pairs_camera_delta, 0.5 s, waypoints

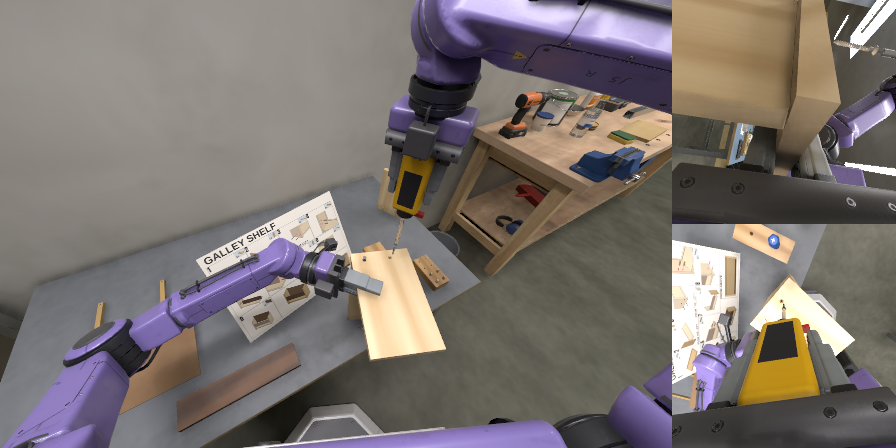R 119 -56 372, 1 67 75, 85 38 -35, 46. L 79 134 480, 93 27 -24, 0 -67 -75, 19. Base. Camera 761, 0 -67 -74

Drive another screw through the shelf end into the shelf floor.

R: position x=-2 y=+6 z=+12 grip=-10 | L: position x=-1 y=+0 z=+0 rotation rx=-0.5 ry=+0.6 rz=+0.7 grip=-19 | base forward=+0 left=+0 turn_left=+0.0
